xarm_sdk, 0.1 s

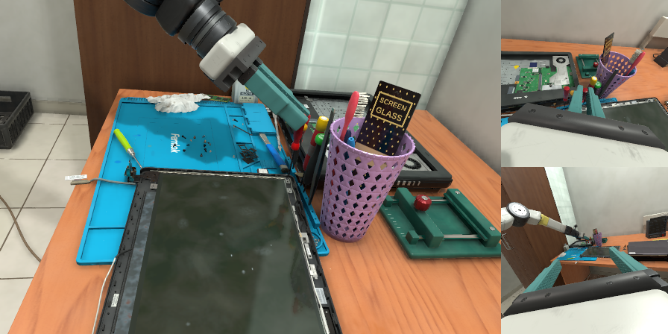R 562 -24 256, 30 95 -7, 95 -30 1, 110. L 802 687 117, 74 36 -57, 43 -90 -1, 11. Camera 1041 243 343, -48 69 -54, 77 62 12
right.set_servo_cartesian([562.0, -24.0, 256.1, 175.5, -85.9, 76.8])
right.set_gripper_position(850)
left.set_servo_cartesian([801.9, 686.9, 116.9, -179.3, -55.4, 24.7])
left.set_gripper_position(84)

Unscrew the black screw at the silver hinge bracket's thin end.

right.set_servo_cartesian([562.1, -23.9, 256.0, 175.0, -85.9, 77.3])
left.set_servo_cartesian([801.0, 684.8, 113.7, -180.2, -55.2, 34.5])
left.set_gripper_position(0)
